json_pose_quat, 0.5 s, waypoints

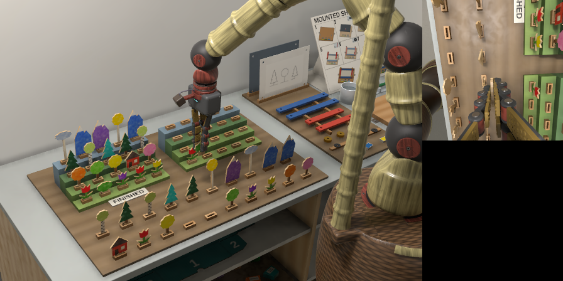R 396 418 170, -1 1 -100, 95 32 -1, 3. Base. Camera -1031 849 1155, 80 -26 -55, -28 -96 4
{"arm": {"position": [0.396, 0.418, 0.170], "rotation": [0.006, -0.582, -0.813, -0.001], "gripper": 0.003}, "base": [0.000, 0.000, 0.000]}

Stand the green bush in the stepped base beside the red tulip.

{"arm": {"position": [0.512, 0.367, 0.109], "rotation": [0.001, -0.582, -0.813, -0.002], "gripper": 0.000}}
